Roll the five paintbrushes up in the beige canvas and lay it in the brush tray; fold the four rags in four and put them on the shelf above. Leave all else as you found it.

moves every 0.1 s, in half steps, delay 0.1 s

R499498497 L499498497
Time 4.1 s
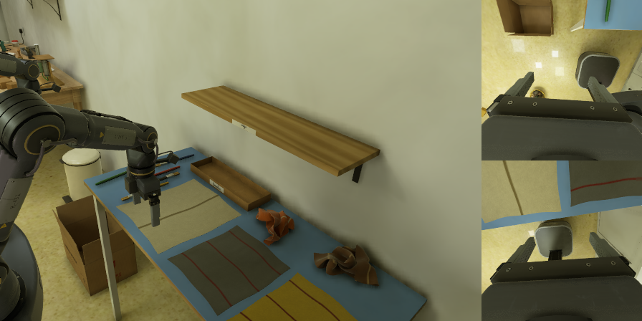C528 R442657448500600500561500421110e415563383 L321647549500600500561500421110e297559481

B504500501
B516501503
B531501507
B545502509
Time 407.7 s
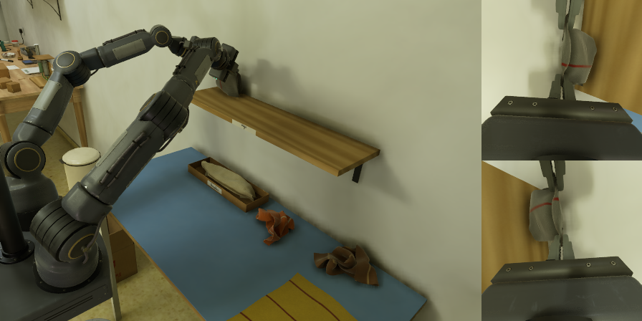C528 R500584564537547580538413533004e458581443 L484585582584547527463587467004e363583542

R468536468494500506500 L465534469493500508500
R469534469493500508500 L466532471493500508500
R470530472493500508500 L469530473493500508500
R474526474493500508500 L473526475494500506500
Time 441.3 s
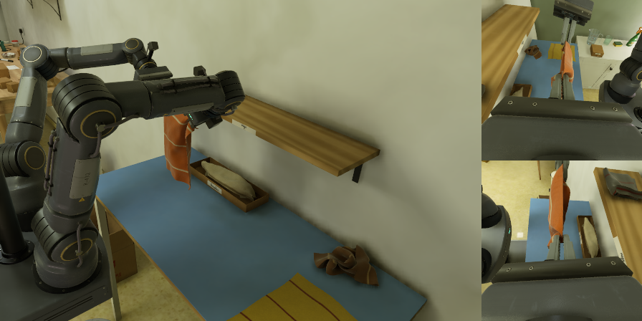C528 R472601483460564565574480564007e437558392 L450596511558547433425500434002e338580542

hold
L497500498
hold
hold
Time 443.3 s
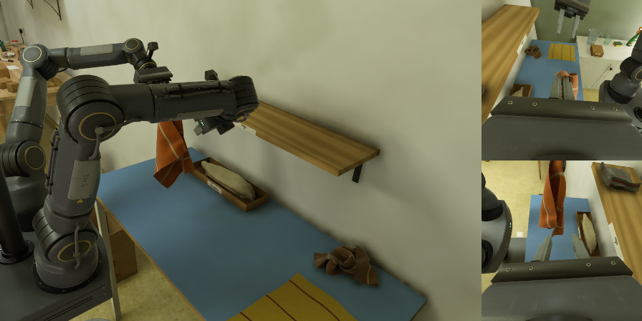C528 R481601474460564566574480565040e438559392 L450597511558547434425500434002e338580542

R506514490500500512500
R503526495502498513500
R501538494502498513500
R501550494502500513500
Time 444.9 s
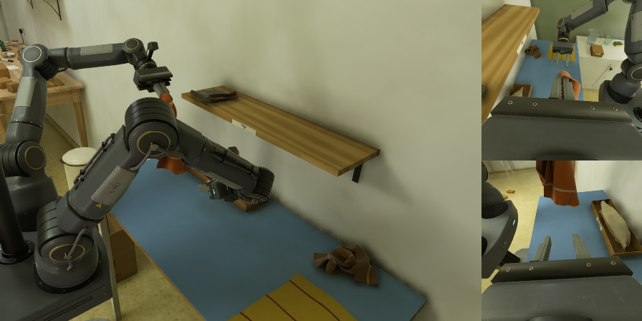C528 R483645471441547566575500566043e461571403 L450596511558547433425500434002e338580542

hold
hold
R498498499
hold
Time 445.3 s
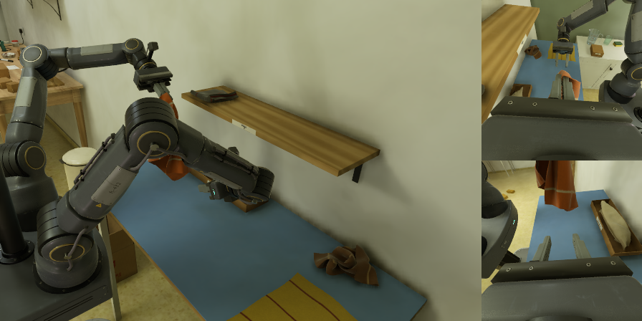C528 R483645471442547566575500566043e461571403 L450597511558547433425500434002e338580542

hold
hold
hold
hold
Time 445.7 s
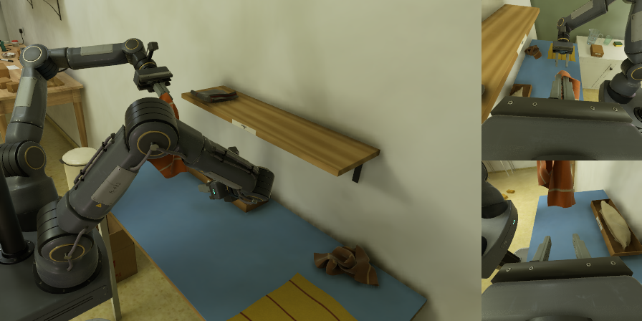C528 R483645471442547566575500566043e461571403 L450597511558547433425500434002e338580542

hold
hold
hold
hold
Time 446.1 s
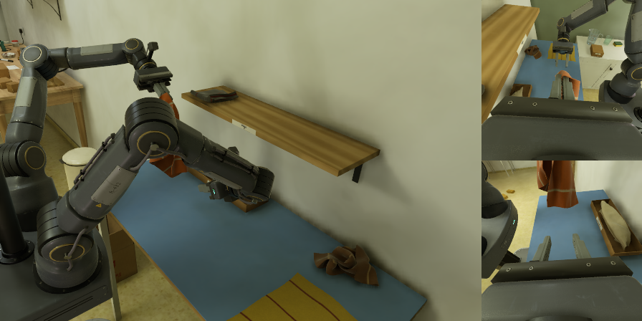C528 R483645471442547566575500566043e461571403 L450597511558547433425500434002e338580542

hold
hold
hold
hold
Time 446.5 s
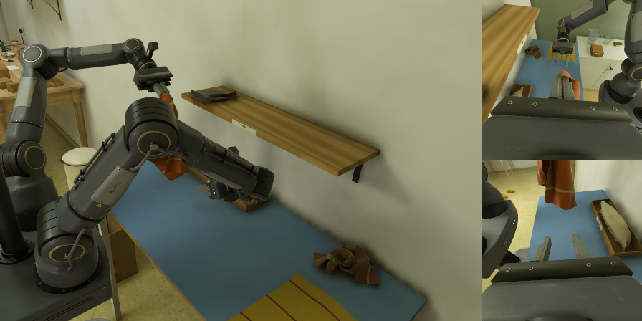C528 R483645471442547566575500566043e461571403 L450597511558547433425500434002e338580542

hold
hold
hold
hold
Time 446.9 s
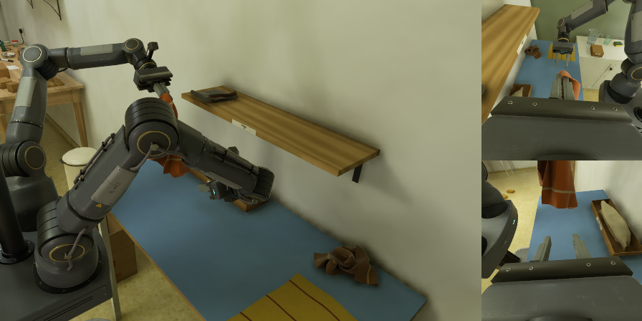C528 R483645471442547566575500566043e461571403 L450597511558547433425500434002e338580542

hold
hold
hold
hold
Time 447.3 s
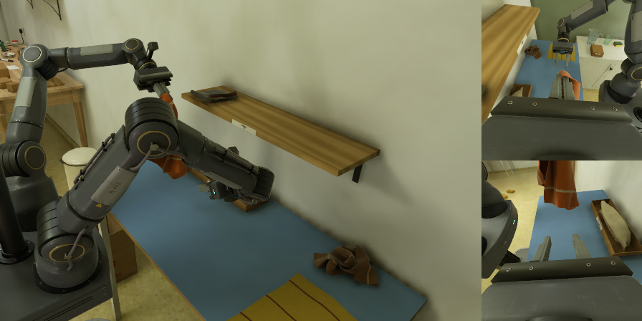C528 R483645471442547566575500566043e461571403 L450597511558547433425500434002e338580542

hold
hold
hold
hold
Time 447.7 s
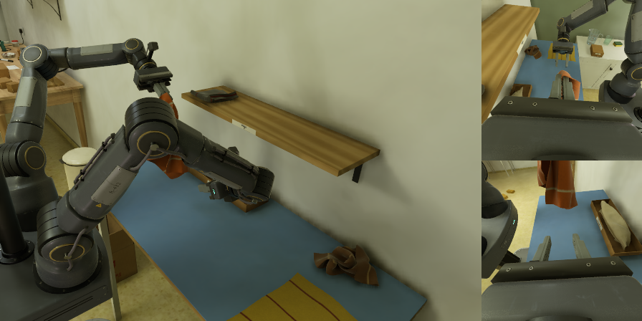C528 R483645471442547566575500566043e461571403 L450597511558547433425500434002e338580542

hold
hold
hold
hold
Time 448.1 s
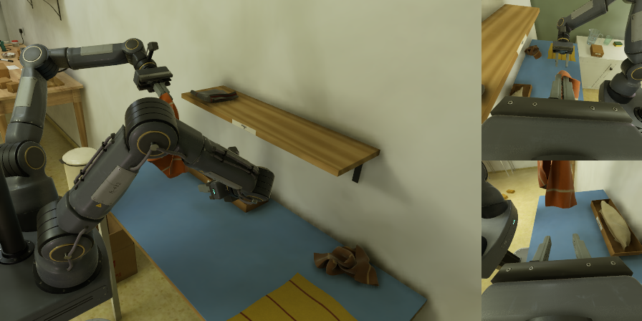C528 R483645471442547566575500566043e461571403 L450597511558547433425500434002e338580542

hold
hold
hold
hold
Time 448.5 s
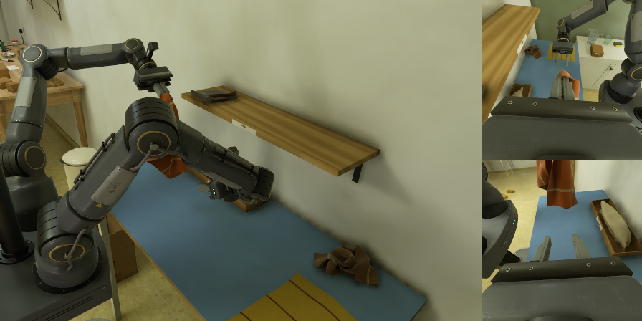C528 R483645471442547566575500566043e461571403 L450597511558547433425500434002e338580542

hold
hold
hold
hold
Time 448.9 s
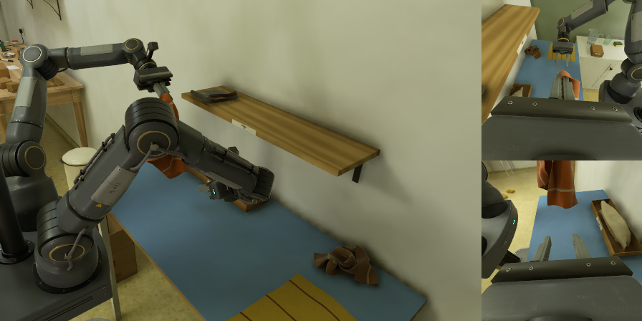C528 R483645471442547566575500566043e461571403 L450597511558547433425500434002e338580542

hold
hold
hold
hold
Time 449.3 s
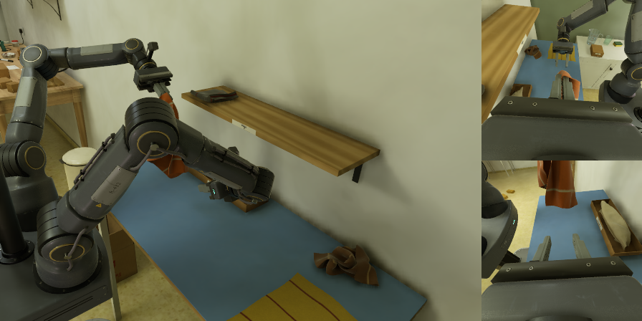C528 R483645471442547566575500566043e461571403 L450597511558547433425500434002e338580542

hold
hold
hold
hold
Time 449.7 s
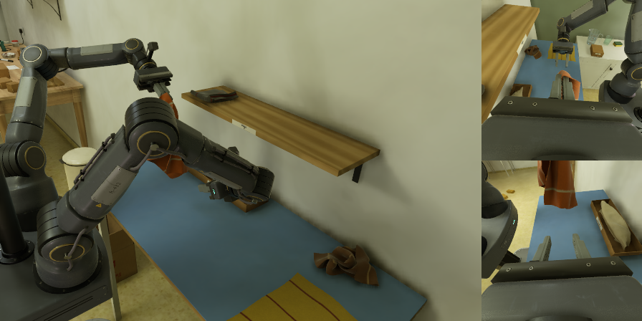C528 R483645471442547566575500566043e461571403 L450597511558547433425500434002e338580542

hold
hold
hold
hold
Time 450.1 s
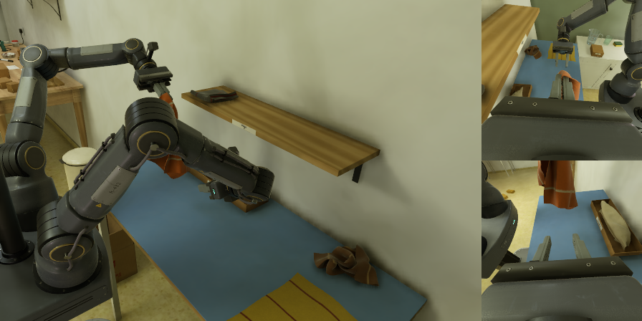C528 R483645471442547566575500566043e461571403 L450597511558547433425500434002e338580542

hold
R473490487500516500497
R446480474500530500500
R436476471498536499500 L495498497501498498500
R441480478496536500500
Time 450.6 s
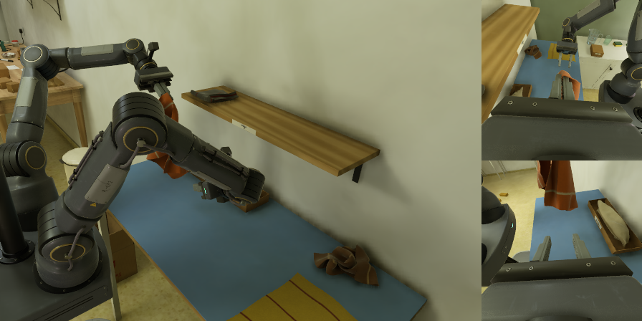C528 R478643468449547572582500558043e454566397 L450597511558547433425500434002e338580542

R448484487496536500500
R451486493497536501500
R454488497498536499500
R458490502498534499497
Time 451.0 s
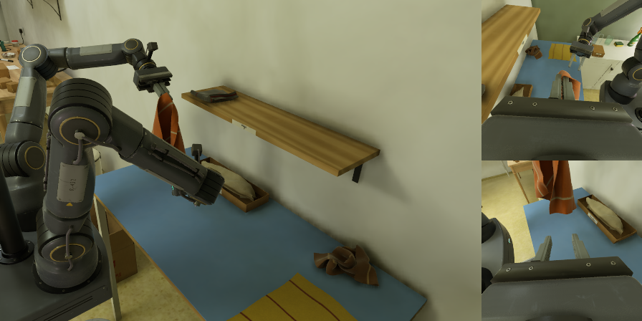C528 R466640465471549582594501533040e434558386 L450597511559547434425500434002e338580542

R460492505498534499500
R462494511497536501500 L498498499
R464494514497536501500
R465494517498536499500
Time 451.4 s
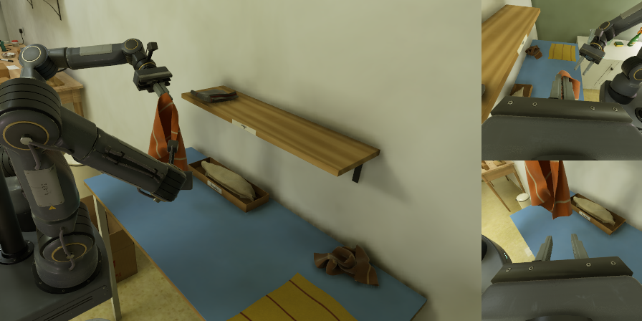C528 R458638467493550586600501508037e418557377 L450597511559547434425500434002e338580542

R469496519498536499500
R473498519498536499497
R480496519498530499500
R484498512498520499500
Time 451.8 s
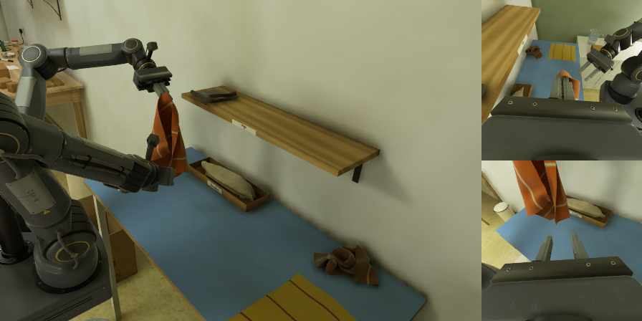C528 R452637471516551584598501481037e409560369 L450597511559547434425500434002e338580542

R485498510500516500500
R485500510500516500500
R488504516497512501500
R490508526
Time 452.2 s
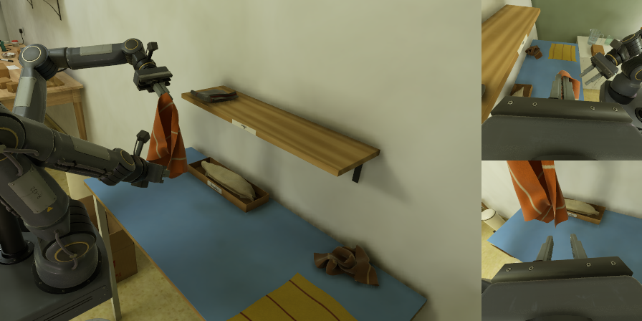C528 R449637474528552581594500467034e405560370 L450597511559547434425500434002e338580542

R489510533
R491512536502500501500
R494514536
R498516536
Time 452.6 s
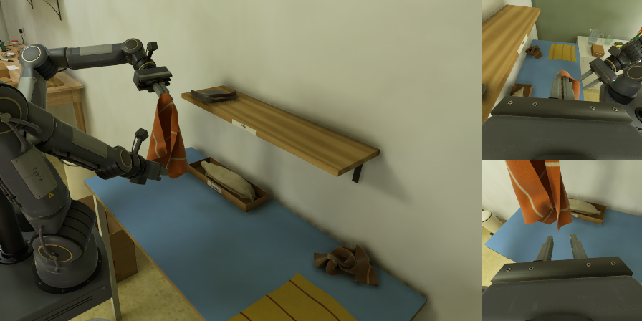C528 R447639480530553579594500465034e402555384 L450597511559547434425500434002e338580542

R501516535501500498500e491490577
R503516531e482494582
R503518527e479498578
R505516524e480502572
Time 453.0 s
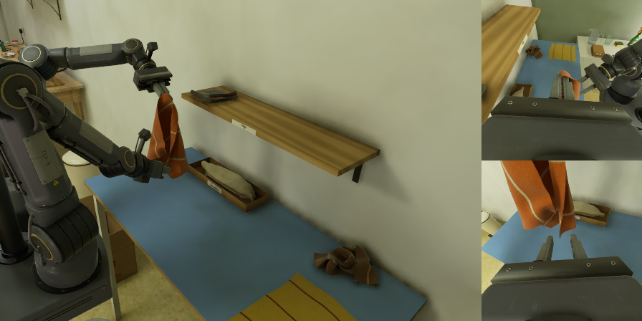C528 R447643488531553579593499464034e400553400 L450597511559547434425500434002e338580542

R509514521e481506567
R508512518e486506558
R507510513e494506543
Re499504522
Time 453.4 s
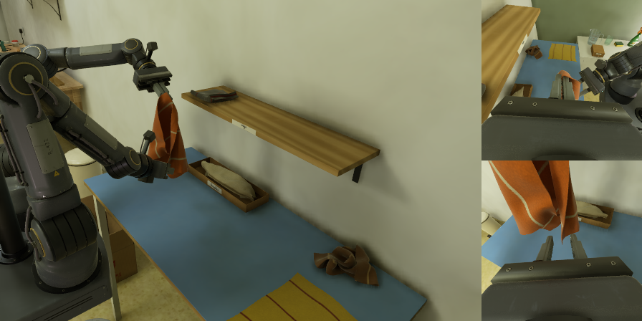C528 R449647493530553579593500464034e396554414 L449597511559547434425500434002e338579542

hold
hold
hold
R499500497
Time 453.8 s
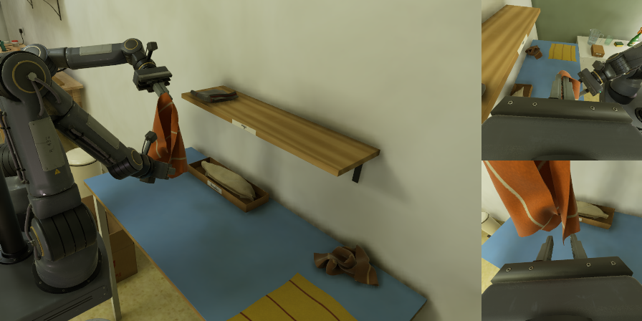C528 R449648494530553579594500465034e395554417 L449597511559547434425500434002e338579542

hold
R499500497500500500466
hold
R499498497
hold
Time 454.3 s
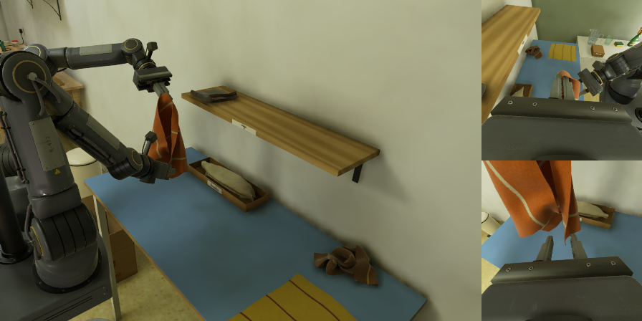C528 R449648494530553579594500465027e395554417 L449597511559547434425500434002e338579542

hold
hold
hold
hold
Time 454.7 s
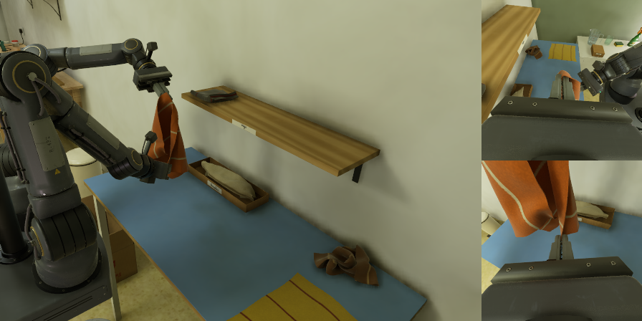C528 R449648494530553579594500465002e395554417 L449597511559547434425500434002e338579542

hold
hold
hold
hold
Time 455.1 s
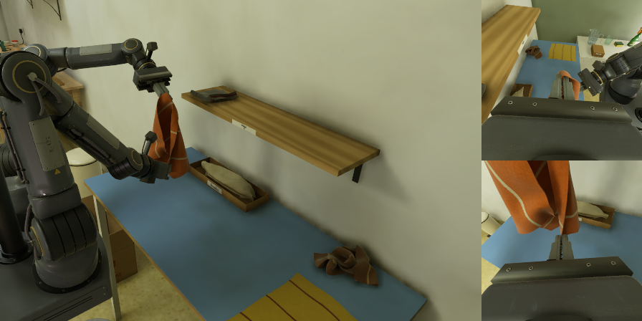C528 R449648494530553579594500465002e395554417 L449597511559547434425500434002e338579542

hold
hold
hold
R512494484494486503500 L495512497502500501500
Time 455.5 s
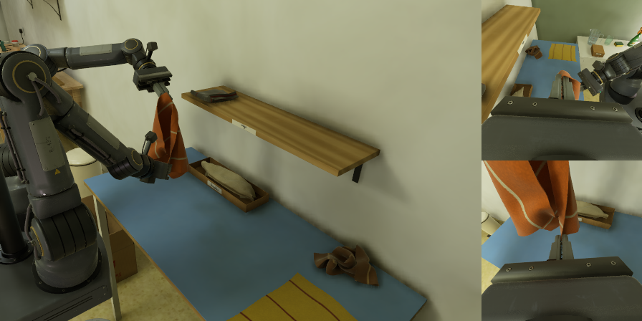C528 R449648494530553579594500465002e395554417 L449597511559547434425500434002e338579542

R522488469486474504500e622484392 L491522495503500504500
R526488466489474503500e616498386 L494522494504500505500
R519488474491482500500e584510412 L494516494
R513488482494484499500e561514433 L492514498503500502500
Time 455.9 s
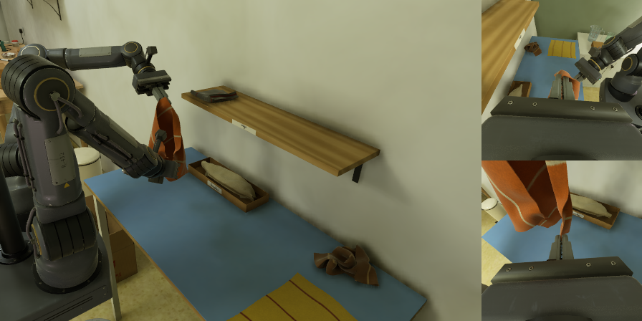C528 R454646489517559579598500479002e414553401 L448601511558550435425500434002e337579542

R513488482493486501500e543512448 L492512498
R515486481493482501500e526512462 L492516498503500502500
R518486480491480500500e513506477 L492518498503500504500
R515488477488478500500e503502490 L492520498503500504500
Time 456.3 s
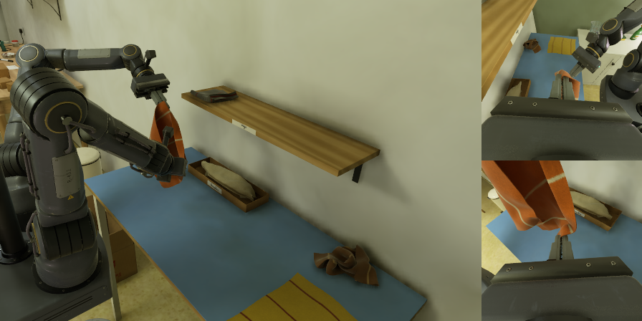C528 R457643486509562578599499489002e424555388 L447603510557551436425500434002e336579542

R517486473486474501500e491496511 L490522497505500503500
R518482471484470500500 L489526496505500503500
R521478471483468497500 L486528497504500505500
R519476474482468495500 L488528498504500505500
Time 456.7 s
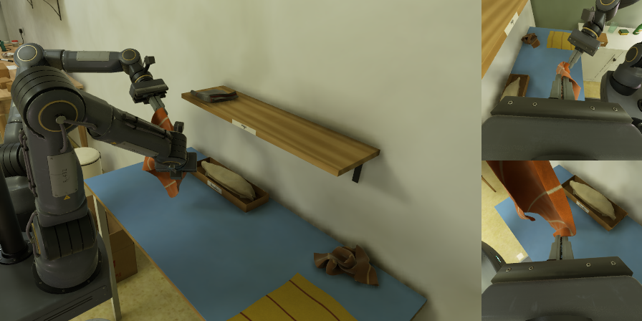C528 R461640481495569572600500508002e423555389 L445609510556554437425500434002e335579541

R519474479482466492500 L488528498505500503500
R518474480482466492500 L489530496505500503500
R517474482483468493500 L489528496504500505500
R517472482483468493500 L489528496506500506500
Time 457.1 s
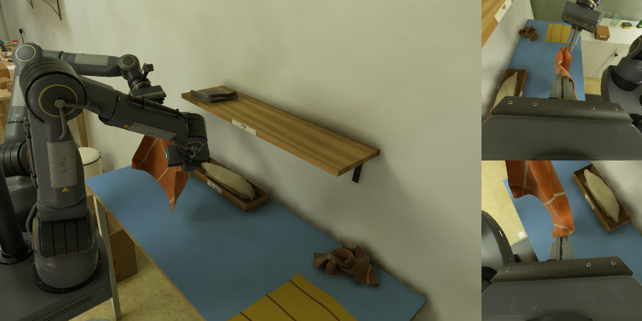C528 R466635476481580557594497534002e420553399 L443616510554558439425500434002e333579541

R518470485483466493500 L488528498506500506500
R517468486482466492500 L486528497504500505500
R515468490482468492500 L488528498505500503500
R513468493483468493500 L489528496505500503500
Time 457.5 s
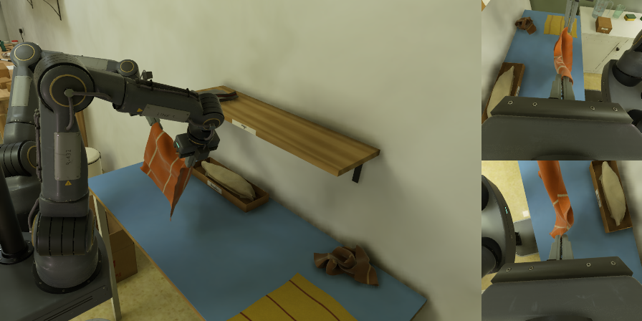C528 R470628473474588541583498556002e421553409 L440622509552562441425500434002e332578540

R507478495490478497500 L493518496
R502492497497492498500
hold
hold
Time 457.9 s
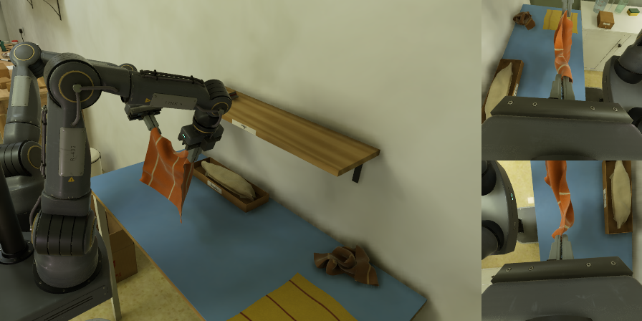C528 R471625473472591532575500566002e422554416 L439625509551564442425500434002e332578540

L498498499
hold
hold
R499498497
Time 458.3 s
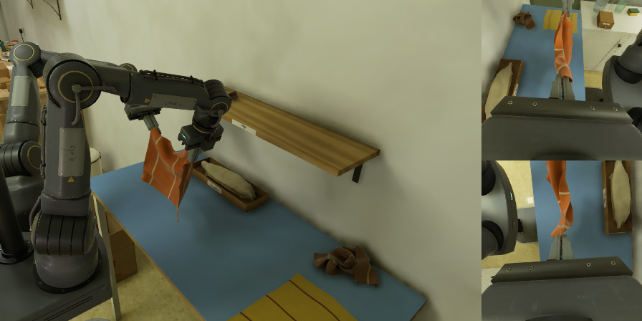C528 R471625473472591532575500566002e422554416 L439625509551564442425500434002e332578540

hold
hold
hold
hold
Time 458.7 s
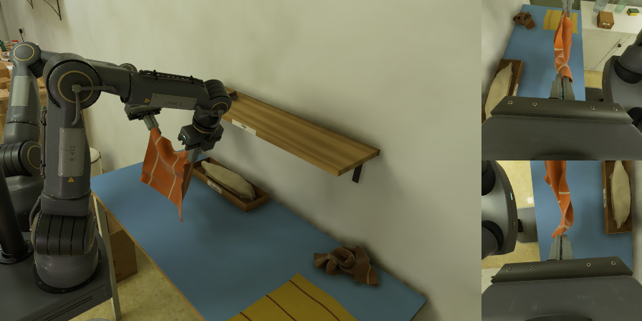C528 R472625472472591532575500566002e422554415 L439625509551564442425500434002e332578540

hold
hold
hold
hold
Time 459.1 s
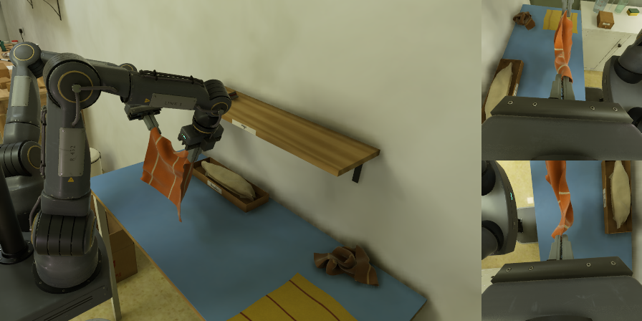C528 R472625473472591532575500566002e422554415 L439625509551564442425500434002e332578540

hold
hold
hold
hold
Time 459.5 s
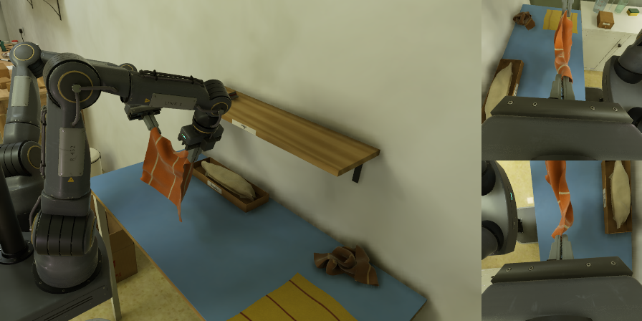C528 R472625473472591532575500566002e422554415 L439625509551564442425500434002e332578540

hold
hold
R477508476502500501500 L473508478
R456516452505500503500 L450516458
R446518440506500506500 L441518451
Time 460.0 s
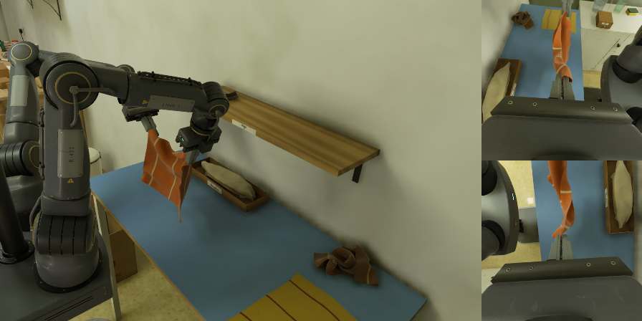C528 R470626471472590532575500566002e421554413 L438626508551564442425500434002e330577539

R452516446504500505500e519510380 L447518456
R462516458503500504500e557534353 L458518465
R467518465503498504500e587558349 L464516471
R474514469503498504500e576566377 L467514472
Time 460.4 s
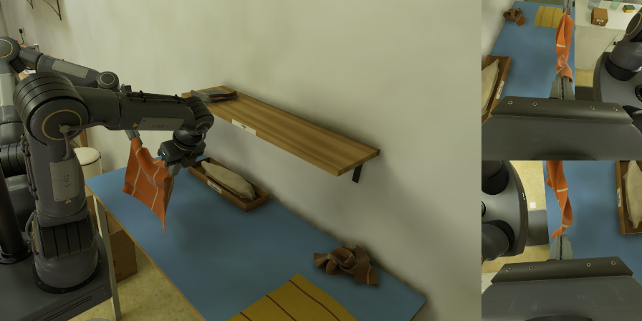C528 R460630460469588536575500566002e426556385 L426630499551564443425500434002e321573531

R471514470505500503500e549558408 L466514474
R473514471505500503500e520544431 L468516475
R474514476504500505500e508530454 L473516478
R479514481504500505500e504524468 L479514481
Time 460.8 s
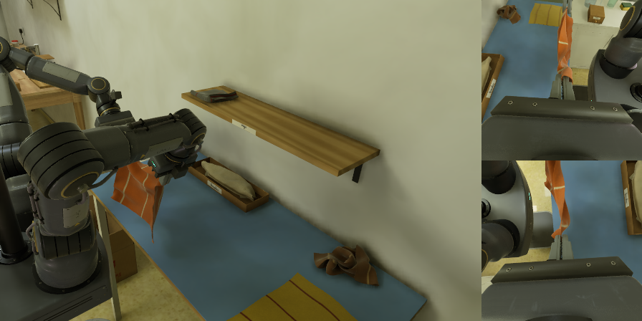C528 R454634454466586539575500566002e437568364 L419634493551564442425500434002e316572527

R483512486 L483512486
R486514488 L485514489
R489514491 L489514491
R495514497 L495514497502500501500
